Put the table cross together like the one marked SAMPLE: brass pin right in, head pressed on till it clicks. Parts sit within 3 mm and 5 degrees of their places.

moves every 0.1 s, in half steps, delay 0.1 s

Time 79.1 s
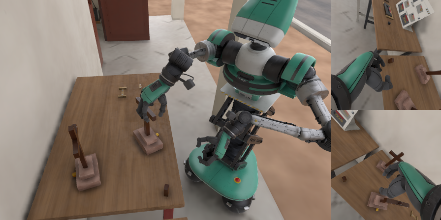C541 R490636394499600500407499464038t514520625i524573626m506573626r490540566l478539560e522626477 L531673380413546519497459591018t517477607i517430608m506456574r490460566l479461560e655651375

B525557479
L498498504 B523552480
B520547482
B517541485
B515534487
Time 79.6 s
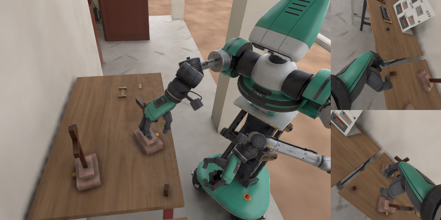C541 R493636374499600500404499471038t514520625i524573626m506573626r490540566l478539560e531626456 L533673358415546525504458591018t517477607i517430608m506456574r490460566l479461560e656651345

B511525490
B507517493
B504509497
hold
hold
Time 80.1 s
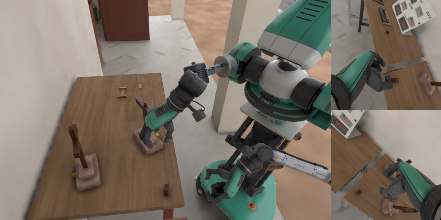C541 R494636368499600500404499473038t514520625i524573626m506573626r490540566l478539560e533626450 L533673350416546527507458591018t517477607i517430608m506456574r490460566l479461560e656651336

hold
hold
hold
hold
hold
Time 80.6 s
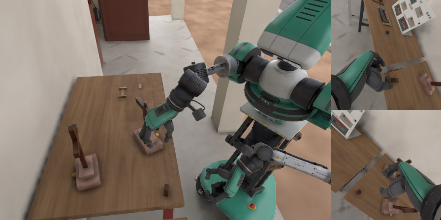C541 R494636368499600500404499473038t514520625i524573626m506573626r490540566l478539560e533626450 L533673350416546527507459591018t517477607i517430608m506456574r490460566l479461560e656651336

R501500502 L501498502
R503510501500502500500 L509498506501502502500
R506526498500506500500 L518500512503506505500
R511552495500510500500 L533500521504512509500
R514574493500514500500 L548498528506516513500
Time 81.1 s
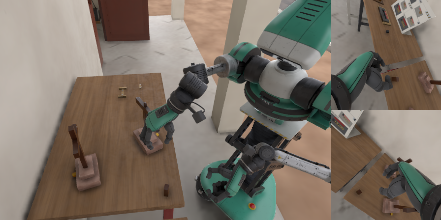C541 R494638368499600500403499475038t514520625i524573626m506573626r490540566l478539560e533628450 L535673352415544529509458590018t517477607i517430608m506456574r490460566l479461560e658651336

R519594492500518500500 L556498533508518516500
R521604491500522500500 L554498534508516516500
R522610490499522498500 L539498527505512511500
R522610490501522497500e515548490 L523500516504510507500
R519610492502522499500e517544489 L510500508
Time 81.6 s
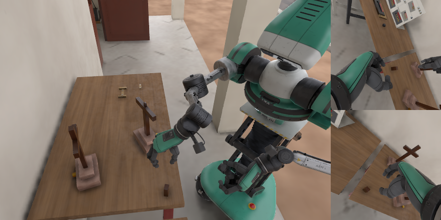C541 R500666365500600500400500494038t514520625i524573626m506573626r490540566l478539560e534644448 L548672360416532544527455585018t517477607i517430608m506456574r490460566l479461560e677649338

R519608492500520500500e519544489
R517596493500516500500
R514576496500512500500
R508552497500508500500
R504530499
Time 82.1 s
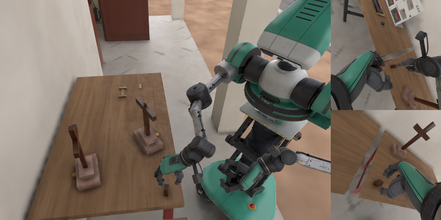C541 R504692363500600500400500510038t514520625i524573626m506573626r490540566l478539560e539654446 L549672361416531545529454584018t517477607i517430608m506456574r490460566l479461560e677649338

hold
R498502501
hold
hold
hold
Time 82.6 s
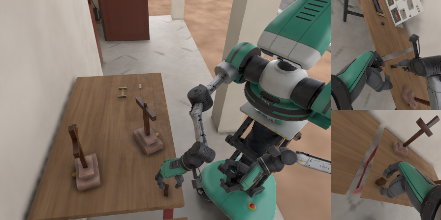C541 R504694363500600500401500510038t514520625i524573626m506573626r490540566l478539560e540654446 L549672361416531545529454584018t517477607i517430608m506456574r490460566l479461560e677649338

R497498502500502500500
R492496506500506500500
R488494511500508500500
R484494513500510500500
R483494511500510500500
R488496508500508500500
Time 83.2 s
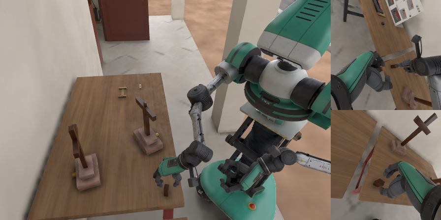C541 R501693365500600500401500517038t514520625i524573626m506573626r490540566l478539560e539653446 L549672361416531545529454584018t517477607i517430608m506456574r490460566l479461560e677649338

hold
hold
hold
R498512501t501504499i500497499m500498499
R498526501500502500500t501509499i499495499m500496499r500500499l501500499
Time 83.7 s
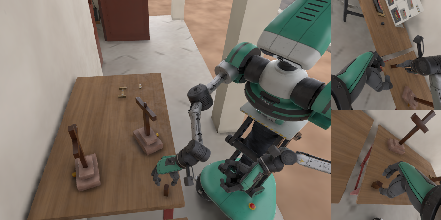C541 R500694366500600500402500519037t514521625i524573626m506573625r490540566l478539560e539653446 L549672361416531545529454584018t517477607i517430608m506456574r490460566l479461560e677649338

R499540503500504500500t501503500i500498500m500499500r500500501l501500500
R500546500t501506499i500498500m500498500r500500499l501500499
R500538500t500498500i500500501r500500501l500500501
R500524500
R501512502
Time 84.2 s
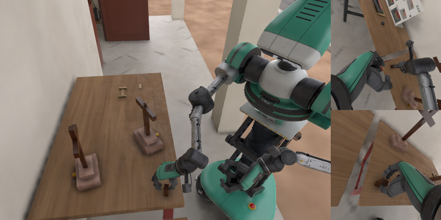C541 R500703366500600500402500521029t515526624i524570626m506570625r490540566l479539560e541657445 L549672361416531545529454584018t517477607i517430608m506456574r490460566l479461560e677649338

Ri500500499
hold
Rt500501500i500495499m500498500l500500499
Rt500504500i500496500m500496500
Rm500496500
Ri500496500m500496500
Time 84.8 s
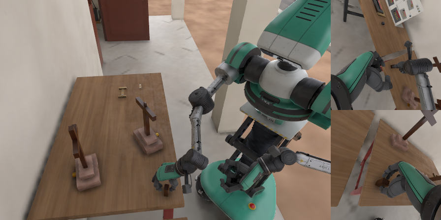C541 R500704366500600500402500521025t515526624i524566625m506567625r490540566l478539559e541658445 L549672361416531545529454584018t517477607i517430608m506456574r490460566l479461560e677649338

Rt500503500i500496500m500496500
Ri500496500m500496500
Rt500503500i500496500m500496500
Rt500503500i500496500m500496500
Rt500499500i500496500m500496500
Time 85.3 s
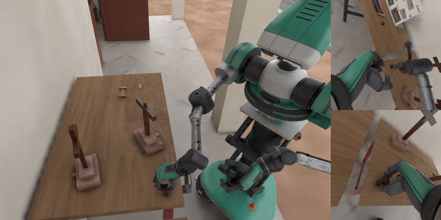C541 R500704366500600500402500521017t515530624i524561625m506562625r490540566l478539559e541658445 L549672361416531545529454584018t517477607i517430608m506456574r490460566l479461560e677649338

Ri500501500m500498500
Rt500506499i500498499m500499499r500500499
Rt501513497i499497499m500498499r500500497l501501498
Rt501516496i499493498m500496498
Rm500494497r500500497l501500497
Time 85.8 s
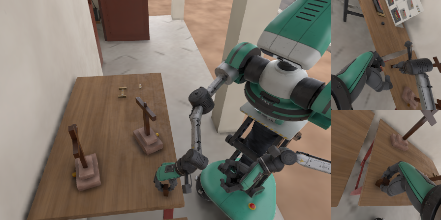C541 R500704366500600500402500521014t515530624i524560625m506560625r490540565l479539559e541658445 L549672361416531545529454584018t517477607i517430608m506456574r490460566l479461560e677649338

Ri499491497m500493497r500500497l500500498
Rr500500497l500500498
Rr500500497l500500498
Ri498493498r500500497l501501498
R500494500
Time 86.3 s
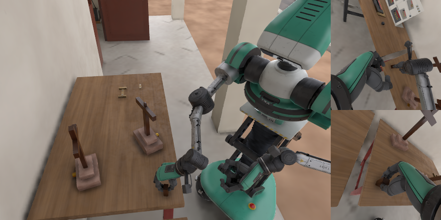C541 R500704366500600500402500521013t515531624i524559625m507560625r490540561l479540555e541658445 L549672361416531545529454584018t517477607i517430608m506456574r490460566l479461560e677649338

R500488500r500501497l500501498
R498474501
R496458505
R492440513498496501500r499501498l500501498e475478519
R484426523497492502500
